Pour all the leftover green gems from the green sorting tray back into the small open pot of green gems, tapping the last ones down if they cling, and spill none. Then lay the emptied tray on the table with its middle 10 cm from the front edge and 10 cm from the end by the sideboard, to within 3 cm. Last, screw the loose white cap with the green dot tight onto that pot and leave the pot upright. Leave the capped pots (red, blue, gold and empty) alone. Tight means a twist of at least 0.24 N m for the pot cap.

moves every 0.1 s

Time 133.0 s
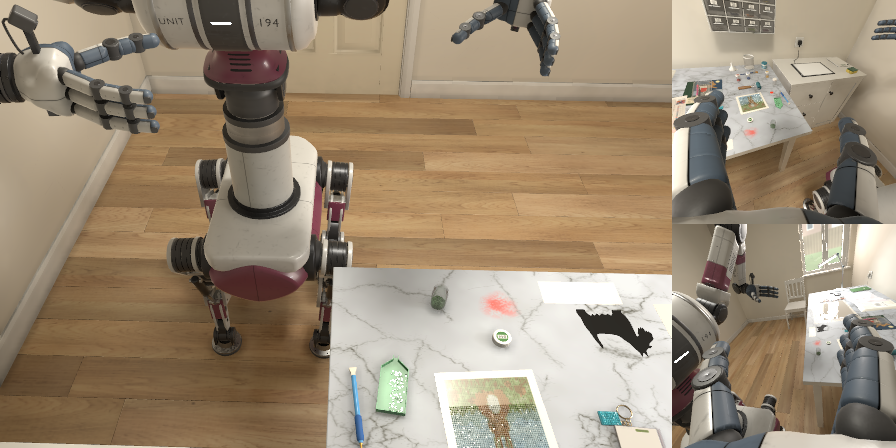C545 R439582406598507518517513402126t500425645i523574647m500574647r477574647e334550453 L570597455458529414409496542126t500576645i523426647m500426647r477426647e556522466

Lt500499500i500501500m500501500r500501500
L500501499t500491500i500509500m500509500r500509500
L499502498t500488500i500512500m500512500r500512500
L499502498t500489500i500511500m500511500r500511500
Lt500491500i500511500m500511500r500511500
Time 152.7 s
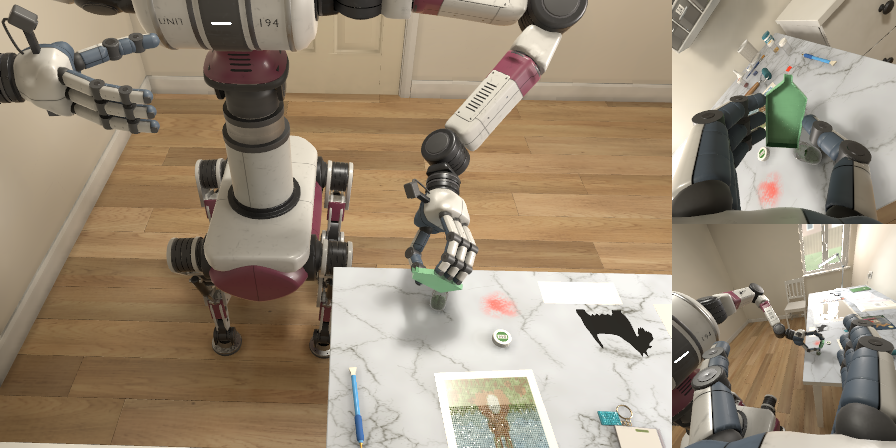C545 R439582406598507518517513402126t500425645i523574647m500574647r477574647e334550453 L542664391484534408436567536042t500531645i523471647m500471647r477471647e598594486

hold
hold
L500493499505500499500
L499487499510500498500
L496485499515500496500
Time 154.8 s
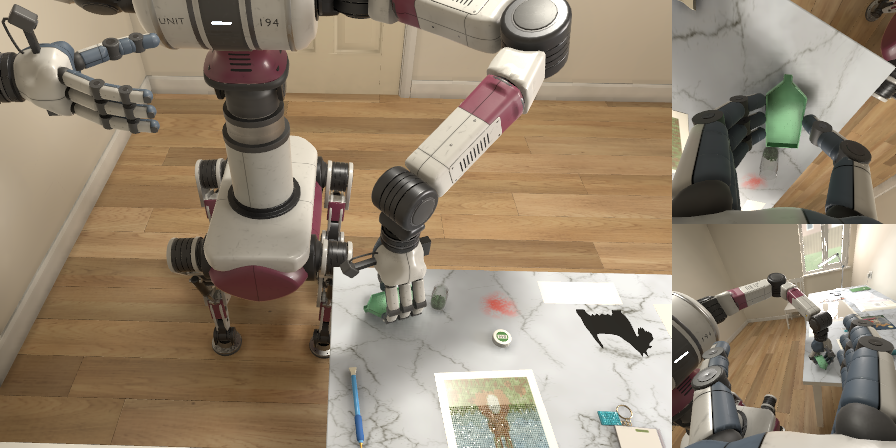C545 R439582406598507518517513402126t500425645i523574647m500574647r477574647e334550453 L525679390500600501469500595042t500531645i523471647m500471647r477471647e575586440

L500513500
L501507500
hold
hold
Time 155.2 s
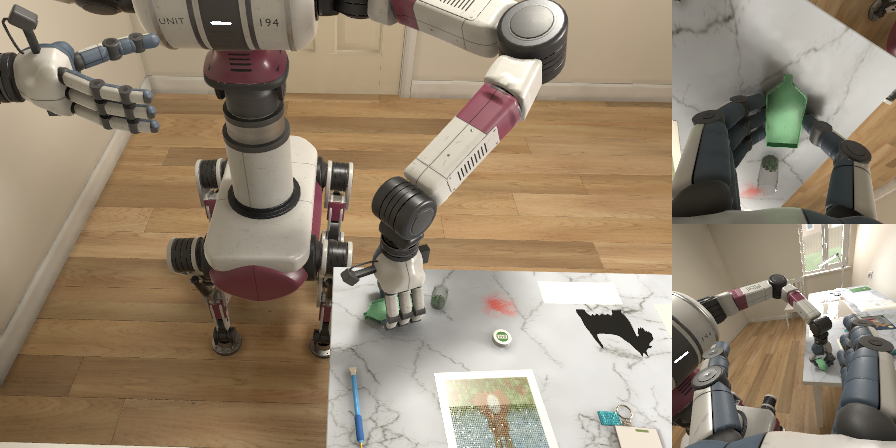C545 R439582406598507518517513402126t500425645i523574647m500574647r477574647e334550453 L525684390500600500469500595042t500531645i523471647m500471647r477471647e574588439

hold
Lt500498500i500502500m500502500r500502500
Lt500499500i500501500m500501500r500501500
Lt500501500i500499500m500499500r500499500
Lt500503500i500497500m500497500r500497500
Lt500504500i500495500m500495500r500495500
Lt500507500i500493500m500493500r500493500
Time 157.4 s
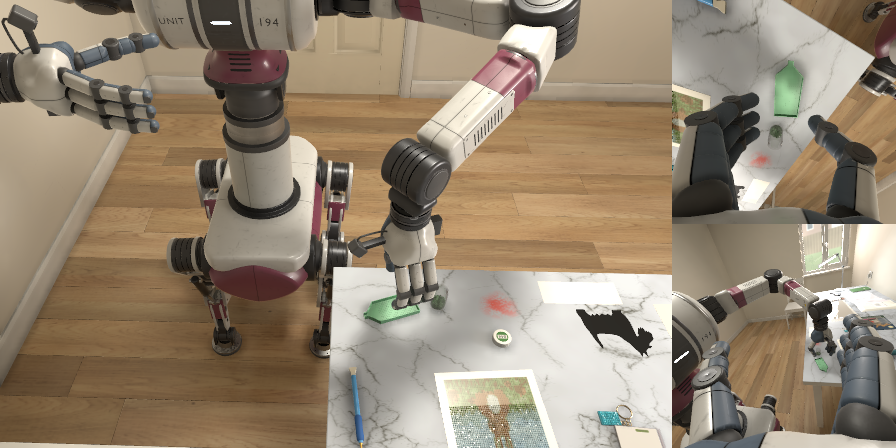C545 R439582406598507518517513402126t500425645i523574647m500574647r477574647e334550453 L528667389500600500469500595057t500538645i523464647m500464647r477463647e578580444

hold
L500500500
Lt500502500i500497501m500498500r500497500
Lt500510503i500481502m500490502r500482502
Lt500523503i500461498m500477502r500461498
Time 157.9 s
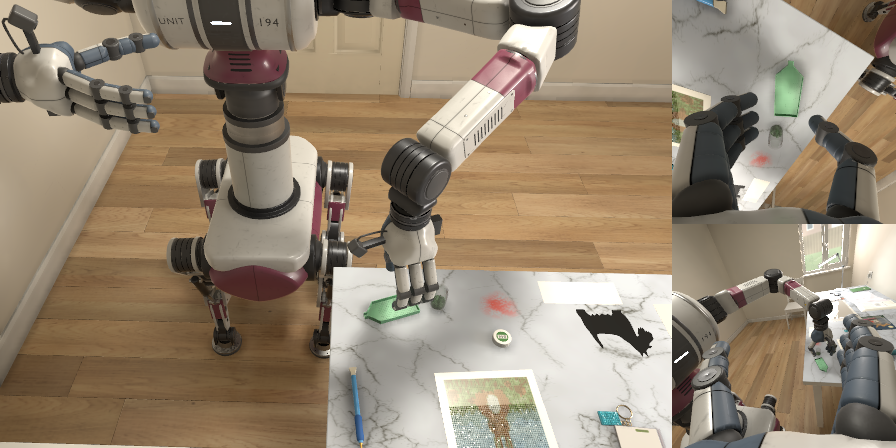C545 R439582406598507518517513402126t500425645i523574647m500574647r477574647e334550453 L527667389500600500469500595062t500540646i523458648m500461647r477458648e578580444

Lt500532501i500444485m500471501r500444486
Lt500528498i500458485m500473498r500458485
Lt500519496i500475487m500483497r500476487
Lt500509497i500487490r500488491
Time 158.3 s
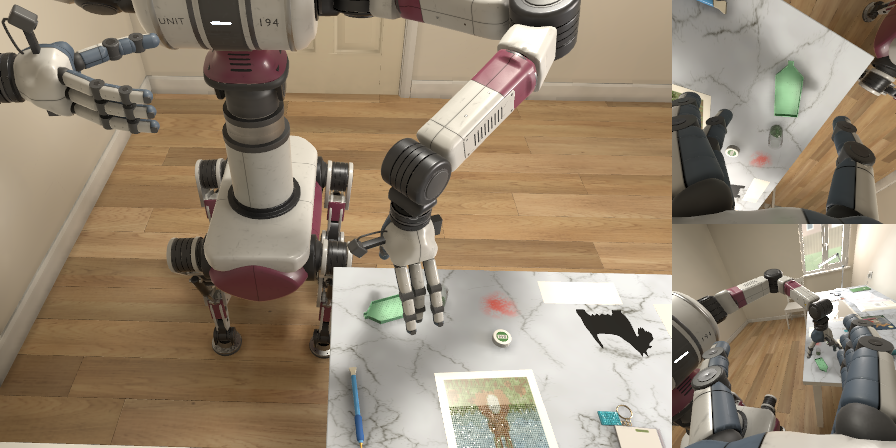C545 R439582406598507518517513402126t500425645i523574647m500574647r477574647e334550453 L527667389500600500469500595125t500571647i523405635m500429647r477406636e578580444

Lm500497499r500492494
hold
L500500500500494500500t500493500m500508500r500498498
L501498500500482500500t500488500m500512500
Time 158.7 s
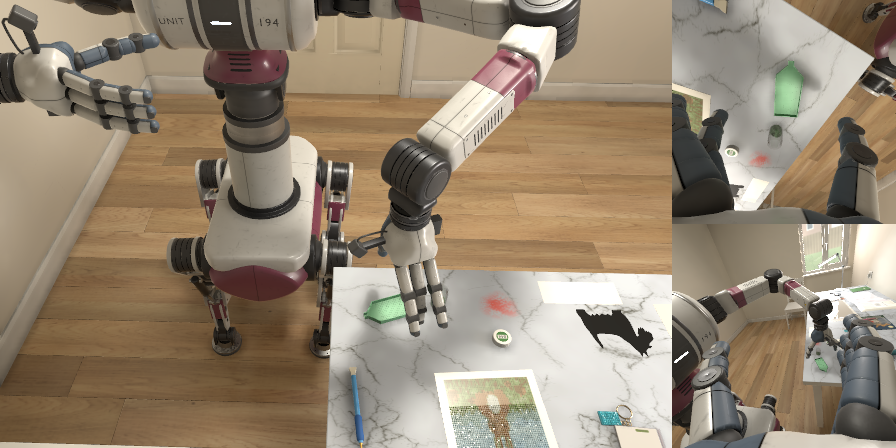C545 R439582406598507518517513402126t500425645i523574647m500574647r477574647e334550453 L527667389500600500466500594126t500574645i523398629m500428647r477398629e578580444

L503497499500469500500t500489500m500511500
L506496498500459500500t500491499m500511499e504503504
L510496497500452500500t500493499m500511500e505501506
L514496496500448500500t500494500m500512500e505500506
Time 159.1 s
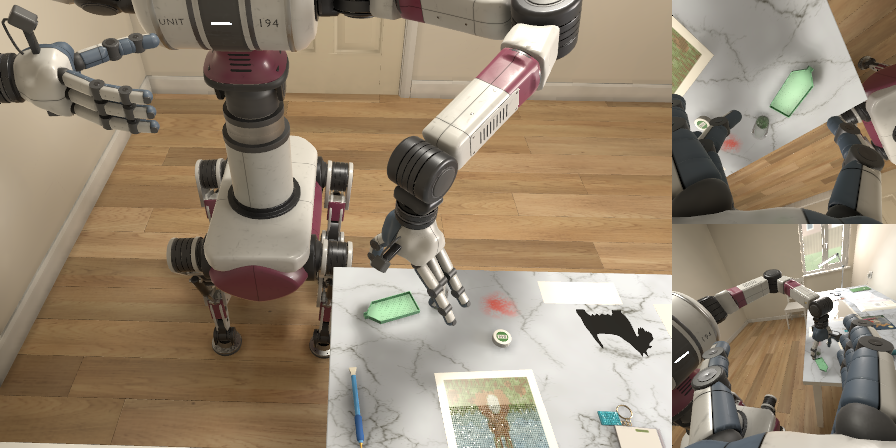C545 R439582406598507518517513402126t500425645i523574647m500574647r477574647e334550453 L529666389500600500427500569102t500562645i523398629m500442647r477401633e579581445

L517496495500447500500t500494500m500512500
L520497494500446500500t500493500m500512500
L522496492500446500500t500492500m500512500
L524496492500446500500t500491500m500512500
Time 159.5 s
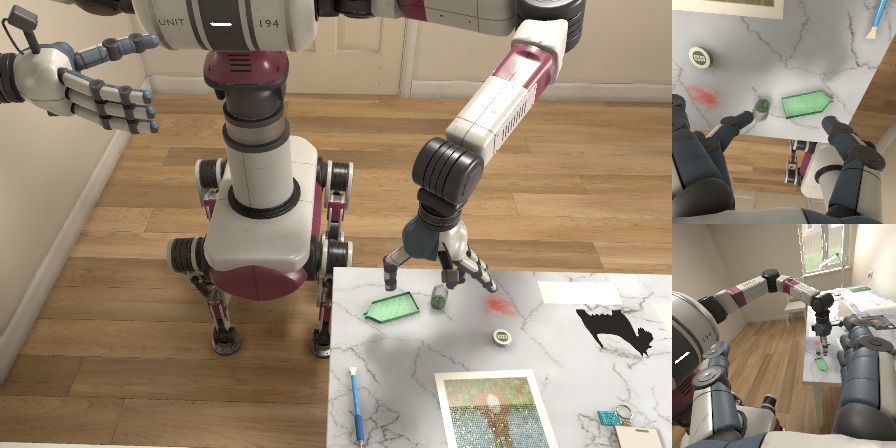C545 R439582406598507518517513402126t500425645i523574647m500574647r477574647e334550453 L538664386499600500401499487078t500554645i523398629m500458647r477401633e581580448

L526498492500446499500t500491500m500505500
L527499492500446499500t500491500m500505500
L528499492500446500500t500491500m500504500
L528499492500446500500t500491500
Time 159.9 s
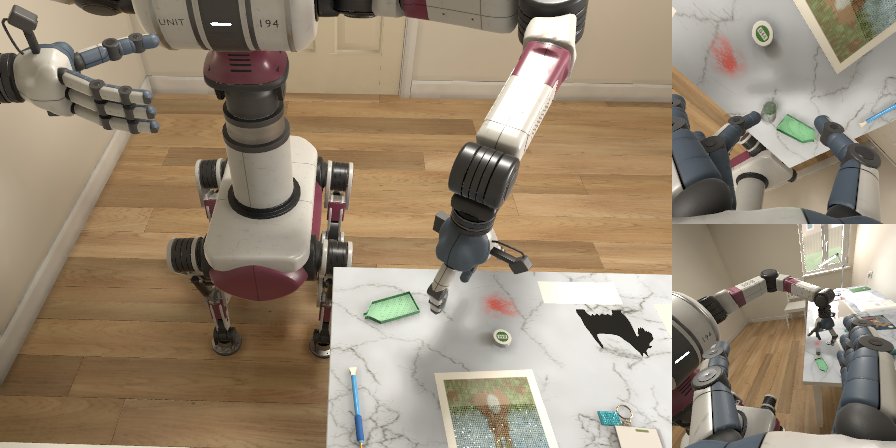C545 R439582406598507518517513402126t500425645i523574647m500574647r477574647e334550453 L549663382500600500440500420061t500545645i523398629m500466647r477401633e583580450

L527500492500447499500t500490500e502503503
L526501491500447499500t500498499i500500501m500506499
L525502492500446500500t500490498i500502502m500518496r500498499
L523502493500446500500t500499500i500500501m500501500r500496496
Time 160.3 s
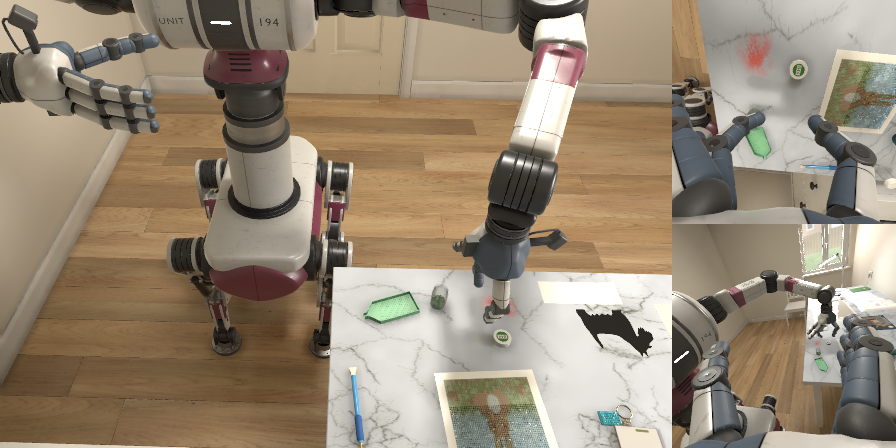C545 R439582406598507518517513402126t500425645i523574647m500574647r477574647e334550453 L561663379500600500514500401046t500537645i523398629m500473646r477401633e583581451

L520503494500446499500t500497500m500494501
L518505494500446499500m500490502
L515508495500446500500
L511511497500446500500t500499500
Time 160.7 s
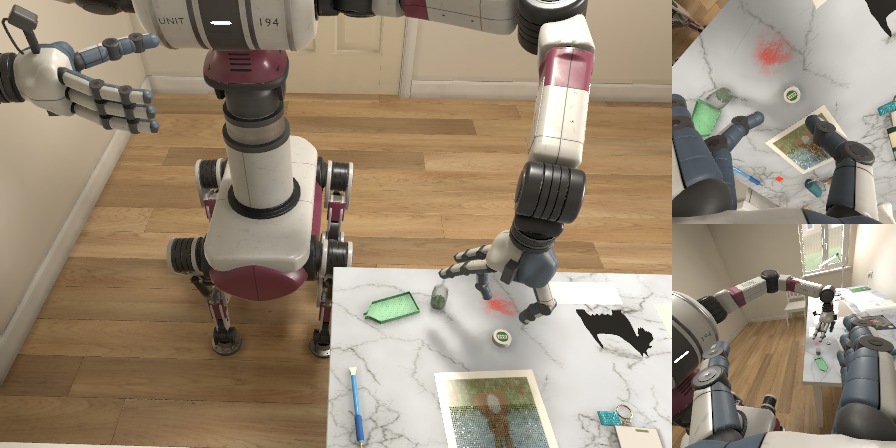C545 R439582406598507518517513402126t500425645i523574647m500574647r477574647e334550453 L568665376500600500581500441048t500535645i523397629m500469647r477398629e583581450

L507511498500447500500
L503510499500449500500
L501509500500454500500e500504500
L500507500500461499500
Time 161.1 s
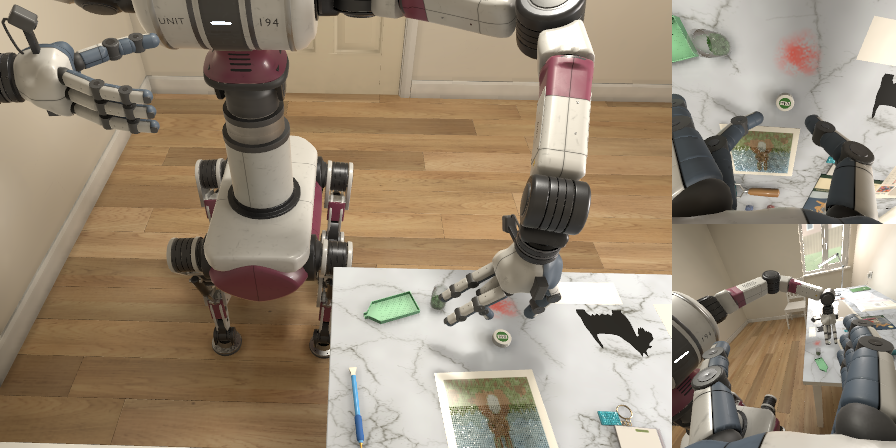C545 R439582406598507518517513402126t500425645i523574647m500574647r477574647e334550453 L570670376500600500599500511049t500534645i523398629m500468647r477397629e582582448

L500504500500472500500
L500501500500486500500
hold
hold
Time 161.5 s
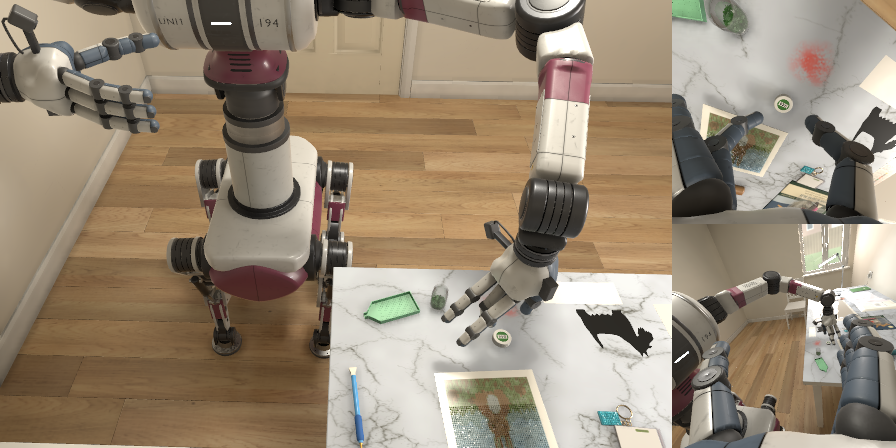C545 R439582406598507518517513402126t500425645i523574647m500574647r477574647e334550453 L570671376500600500593500536049t500534645i523398629m500468647r477397629e582582448

hold
hold
L500509499t500498500m500503500r500500501
L500518498t500495499i500503503m500509498r500502502
L501522497t500498500i500501500m500503500r500501501
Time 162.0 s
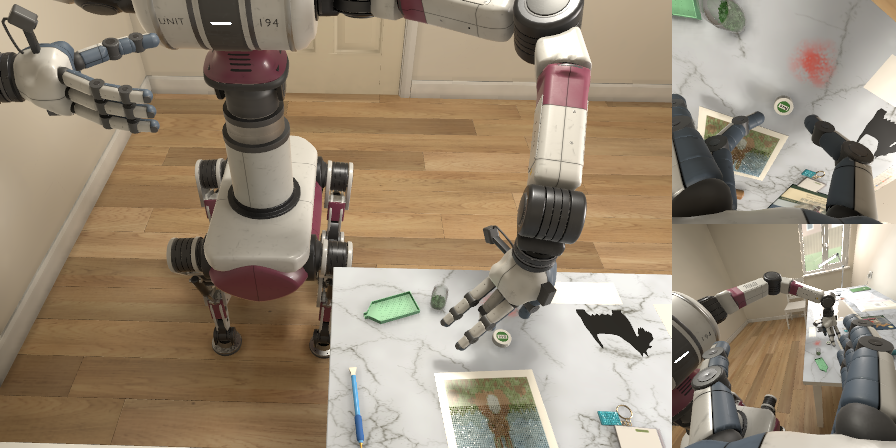C545 R439582406598507518517513402126t500425645i523574647m500574647r477574647e334550453 L570674375500600500593500536044t500533645i523398630m500471646r477398629e581584447

L501520498i500500499m500498500r500499500
L500517499r500499499
L500514499t500501500i500496496
L501512500i500496496
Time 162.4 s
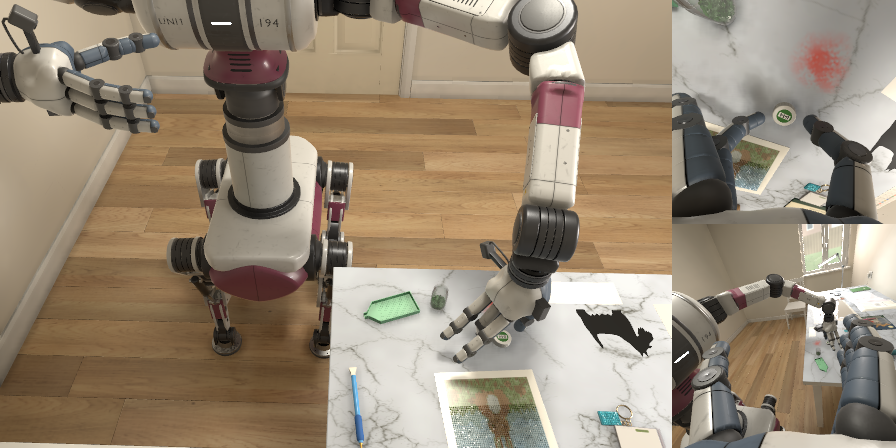C545 R439582406598507518517513402126t500425645i523574647m500574647r477574647e334550453 L571682374500600500593500536045t500532645i523402633m500470646r477399631e579587444

L500509500
L500505500
L500502500r500497498
L500501500i500496496
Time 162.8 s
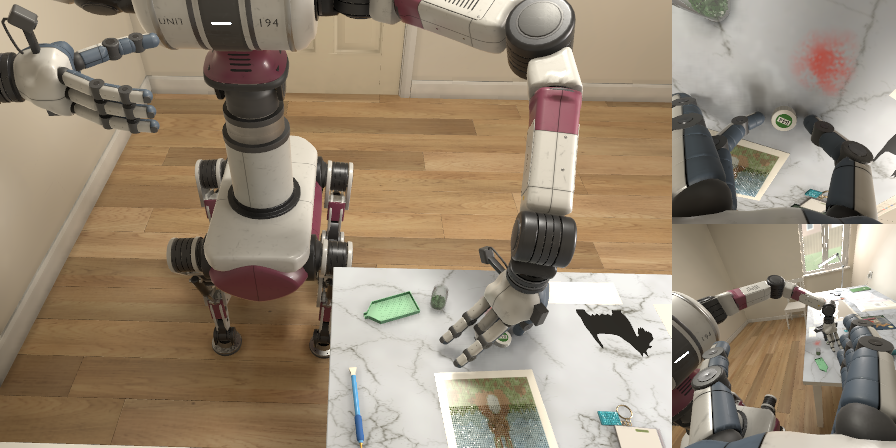C545 R439582406598507518517513402126t500425645i523574647m500574647r477574647e334550453 L571684375500600500593500536046t500533645i523402633m500469646r477400632e579588444

Lr500497497
hold
Lm500499501
Li500496496
hold
Lt500496500m500503500
